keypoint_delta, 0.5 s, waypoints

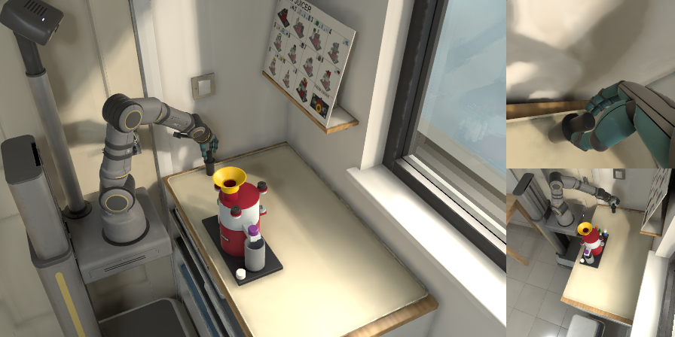R -167 1077 1451, 0 100 0, 41 0 91, 39, tips 12 14 104, 18 65 105, 3 65 105. Base. Camera 1177, 0 62 78, 100 0 0

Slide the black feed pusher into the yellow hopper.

R501501498513501532485501469t500514500i500484500m500484500 B500500500
